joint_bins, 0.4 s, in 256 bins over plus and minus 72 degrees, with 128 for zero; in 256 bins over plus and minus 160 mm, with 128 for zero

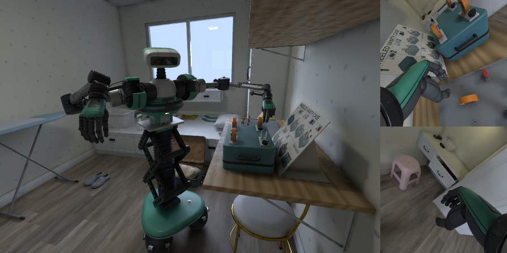R joints 133 98 -108 115 -114 87 -131, 423 -490 1116, 1 1 -100, 82 -57 0, 42, tips 15 18 125, 21 75 125, 4 76 125, -12 76 122, -28 78 109. L joints 103 78 -106 66 131 -69 -71, 490 503 985, 0 -2 -100, -63 78 -1, 31, tips 15 -24 124, 24 -70 125, 7 -70 125, -10 -40 66, -21 -39 59. Torso joints 287. Base. Camera 1103 -626 1336, -75 59 -30, 63 78 -4

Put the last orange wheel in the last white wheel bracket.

128 128 128 128 128 128 128 112 128 128 128 128 128 128 128 128 128 128 128 128 128 128 128 122 134 130 127 132 119 107 81 128 128 128 128 128 128 128 128 128 128 128 128 128 128 128 128 128 128 128
